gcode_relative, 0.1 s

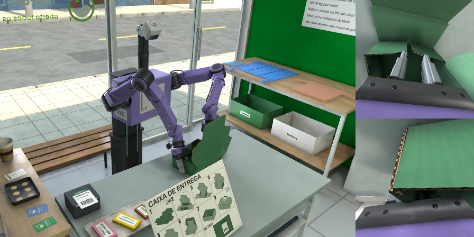R 494 -116 25, 47 -11 -88, -5 99 -14, 34. L 488 118 84, 14 0 -99, 99 4 14, 34. Base. Camera 1353 -1213 1001, -58 69 -44, 75 66 5

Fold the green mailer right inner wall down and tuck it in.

T1 G91 G1 X-0.1 Y2.2 Z4.6 A1.9 B0.6 C-0.1 S33.8
T2 G91 G1 X0.0 Y0.0 Z0.0 A0.0 B0.0 C0.0 S35.3
